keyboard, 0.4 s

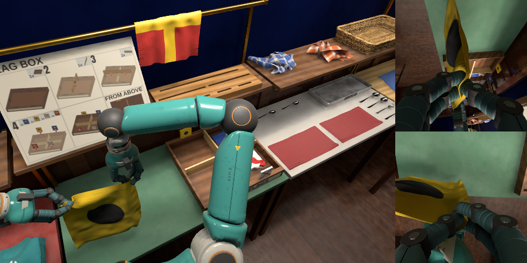R -199 651 431, -2 100 -1, 83 2 55, 0, tips 0 -5 146, 12 2 147, -12 7 147. L -361 649 345, 53 73 42, -47 -16 87, 0, tips 0 5 146, 12 -2 146, -12 -5 148. Base. Camera 1795, 1 71 70, 100 -2 0

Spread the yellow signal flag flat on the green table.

-
